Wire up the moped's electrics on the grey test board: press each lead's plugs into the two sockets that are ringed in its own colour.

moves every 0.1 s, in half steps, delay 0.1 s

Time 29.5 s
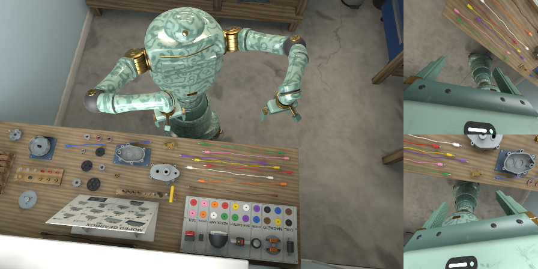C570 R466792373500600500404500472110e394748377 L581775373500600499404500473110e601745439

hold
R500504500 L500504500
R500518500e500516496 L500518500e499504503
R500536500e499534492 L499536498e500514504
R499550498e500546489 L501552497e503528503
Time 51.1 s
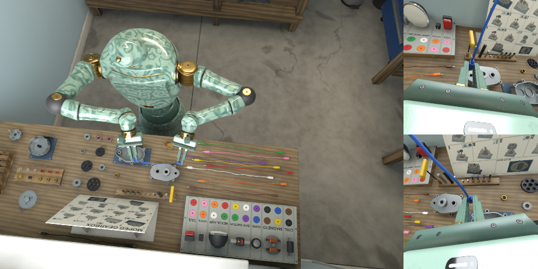C570 R422825337508571430401500489011e348766382 L476826331474551418405500530011e557793405

B503552501
B504555502
B504558502
B504561502
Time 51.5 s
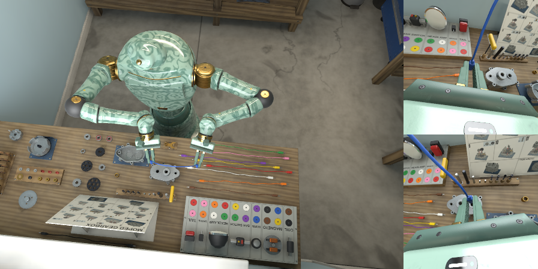C570 R447825333508571430401500488011e376766377 L501826327474551418404500530011e584793401

B504562501
B505563502
B505564502
B504565502
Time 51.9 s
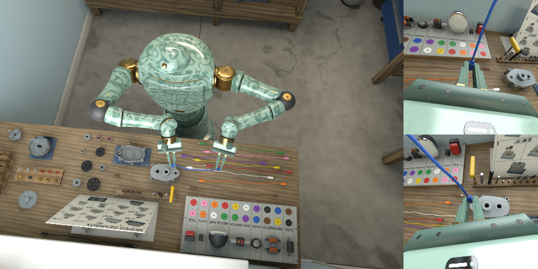C570 R473825328508571430401500488011e403766373 L528826323475551418404500529011e611793397

B504565501
B504565502
B504563502
B504561502
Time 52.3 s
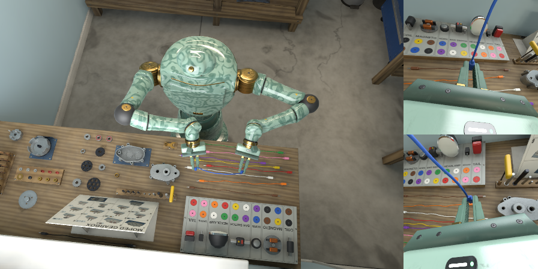C570 R497825325508571430401500488011e423766369 L552826319475551418404500529011e631793395

B504559501
L498498501 B504557501
B504554501
B504551502
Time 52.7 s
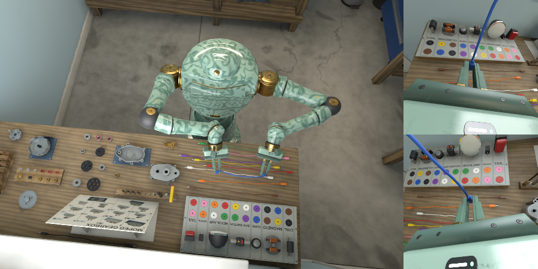C570 R526825320509571430401500487011e454766364 L580826315475551417404500528011e662793391

B503548502
B503544501
B503539501
B502534501
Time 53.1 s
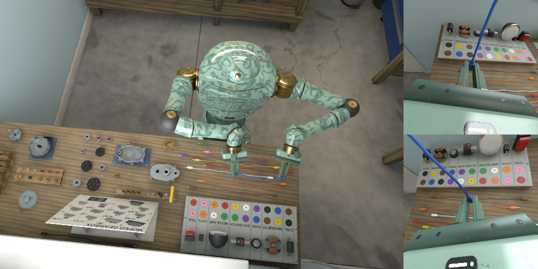C570 R544825318509571430401499487011e469766362 L598826313476551417404500528011e677793389

B502529501
B502524500
B501519501
B501514501
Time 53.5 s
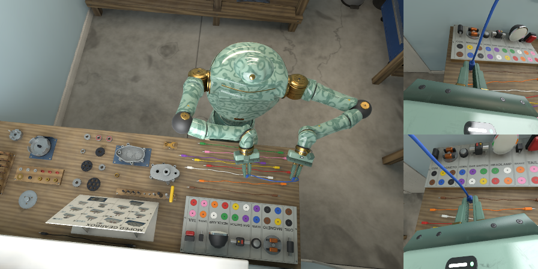C570 R557825316509571430401499487011e483766360 L612826311476551417404500528011e691793388

R499498503499500498500 B501508500
hold
hold
hold
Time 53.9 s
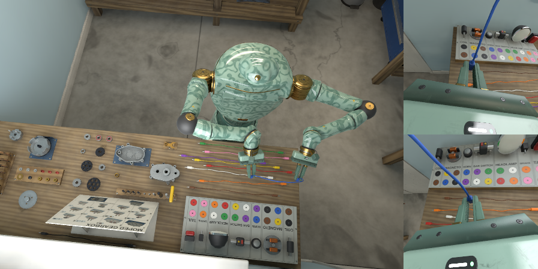C570 R560825315510571430401500487011e485767359 L615826311476551417404500528011e693793387

hold
hold
hold
hold
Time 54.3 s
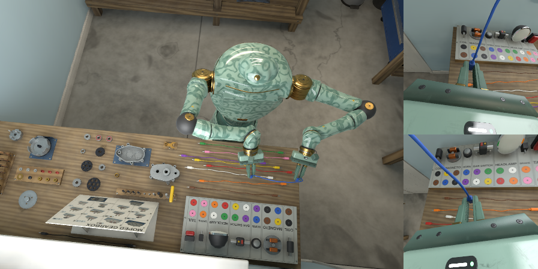C570 R560825315510571430401500486011e485767359 L615826311476551417404500528011e693793387

R508508459500498500500 L485508471500504500500
R516520415500494500500 L470520443500508500500
R518528391500492500500 L462526426500510500500
R518526393498492501500 L462526426500512500500
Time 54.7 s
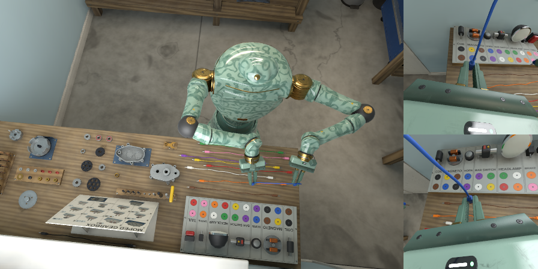C570 R562828304511571431401500484011e486771357 L611828303473551418405500531011e691793382

R520522397498492501500 L464522430498512501500
R520522399498492501500 L464522430498510501500e462500450
R519526395497492499500 L462526431498510501500e458500449
R517530400497492499500 L464530432500510500500
